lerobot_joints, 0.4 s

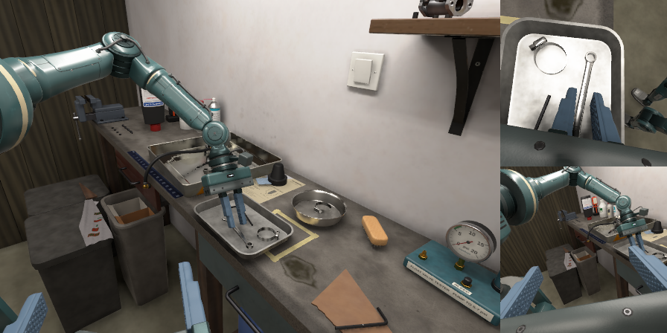R joints 31 28 -20 104 -58 83 -59, 385 -59 235, -31 95 -7, 95 31 2, 110. L joints -62 116 30 97 134 -34 118, 474 328 40, 26 -46 -85, -87 -50 1, 19. Torso joints 457. Camera 497 -241 445, 1 91 -42, 100 0 3
{"right_j1.pos": 31.4, "right_j2.pos": 28.4, "right_j3.pos": -20.0, "right_j4.pos": 103.8, "right_j5.pos": -58.0, "right_j6.pos": 83.2, "right_j7.pos": -59.2, "right_grip.pos": 100, "left_j1.pos": -61.8, "left_j2.pos": 115.6, "left_j3.pos": 30.3, "left_j4.pos": 97.1, "left_j5.pos": 133.8, "left_j6.pos": -34.3, "left_j7.pos": 118.4, "left_grip.pos": 17, "t1.pos": 457.1}

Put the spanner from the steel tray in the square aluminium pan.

{"right_j1.pos": 31.4, "right_j2.pos": 28.4, "right_j3.pos": -20.0, "right_j4.pos": 103.8, "right_j5.pos": -58.0, "right_j6.pos": 83.2, "right_j7.pos": -59.2, "right_grip.pos": 100, "left_j1.pos": -62.5, "left_j2.pos": 116.0, "left_j3.pos": 30.5, "left_j4.pos": 96.7, "left_j5.pos": 134.1, "left_j6.pos": -34.1, "left_j7.pos": 118.5, "left_grip.pos": 17, "t1.pos": 457.1}
